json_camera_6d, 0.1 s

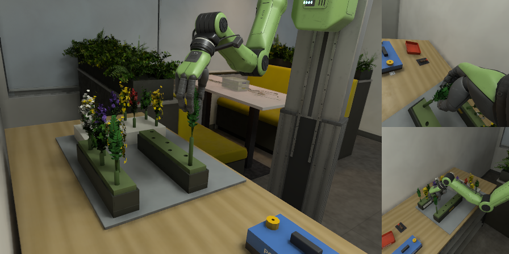R 6 -56 723, -4 94 34, -50 28 -82, 36, tips 15 20 124, 24 71 126, 6 72 125, -10 40 64. Base. Camera 439, 6 -94 -33
{"arm": {"position": [0.006, -0.056, 0.723], "rotation": [0.863, 0.209, -0.460, -0.504, 0.276, -0.819], "gripper": 0.036, "thumb": [0.015, 0.020, 0.124], "index": [0.024, 0.071, 0.126], "middle": [0.006, 0.072, 0.125], "ring": [-0.010, 0.040, 0.064]}, "base": [0.000, 0.000, 0.000]}

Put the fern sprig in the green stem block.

{"arm": {"position": [0.005, -0.043, 0.728], "rotation": [0.863, 0.210, -0.460, -0.504, 0.277, -0.818], "gripper": 0.018, "thumb": [0.016, 0.037, 0.121], "index": [0.023, 0.062, 0.124], "middle": [0.006, 0.065, 0.123], "ring": [-0.010, 0.040, 0.061]}, "base": [0.000, 0.000, 0.000]}
